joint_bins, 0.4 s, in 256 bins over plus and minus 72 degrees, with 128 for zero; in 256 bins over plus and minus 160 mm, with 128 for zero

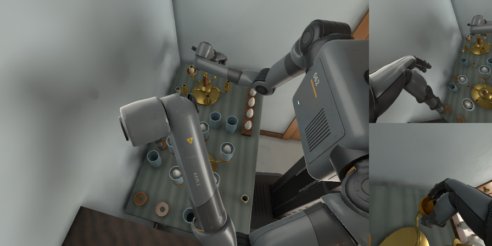R joints 12 13 31 69 -31 -98 105, 359 -601 117, -2 0 -100, -73 -68 2, 54, tips 16 10 124, 27 81 125, 6 80 125, -13 42 57. L joints 54 35 -22 114 65 -96 12, 559 48 524, 0 -1 -100, -62 78 -1, 96, tips 17 13 122, 29 -106 123, 6 -107 125, -13 -40 67. Torso joints 849. Base. Camera 394 319 1018, 12 -51 -86, -99 -9 -8

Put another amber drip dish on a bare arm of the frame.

128 128 129 138 127 120 122 183 128 121 128 129 136 128 128 136 128 128 128 131 128 128 128 128 128 128 128 255 128 128 128 128 128 128 128 128 128 128 128 128 128 128 128 128
